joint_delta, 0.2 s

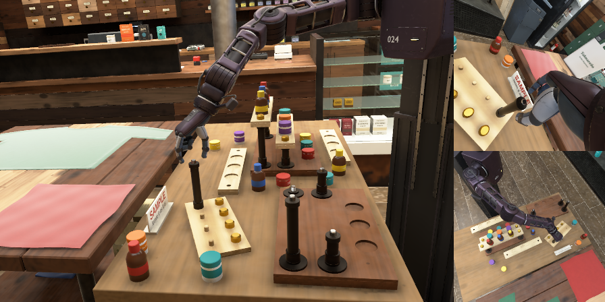R joints 84 23 -118 52 71 -36 58, 683 -178 153, -1 1 -100, 99 -14 -1, 30, tips 13 10 104, 13 69 105, 6 37 62, -8 34 55, -18 33 50. Torso joints 776. Base. Camera 1057 610 477, -48 -81 -34, -84 54 -7

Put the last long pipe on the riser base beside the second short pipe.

R483493499487483517509493t500505500i500496500m500499499r500500499l499500499 B500500500
